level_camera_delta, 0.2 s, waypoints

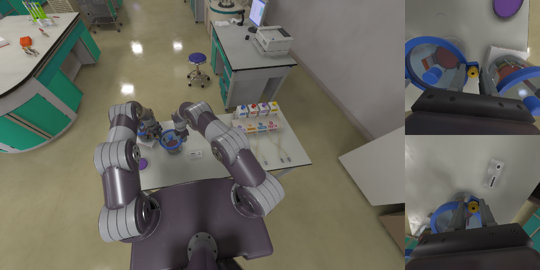R -128 809 482, 0 100 0, 56 0 -83, 32. L -304 808 495, 0 100 1, -94 -1 35, 33. Base. Camera 970, 0 85 53, 100 0 0

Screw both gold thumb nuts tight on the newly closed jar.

R500500500501508500493 L500499500500507500489 B500500500
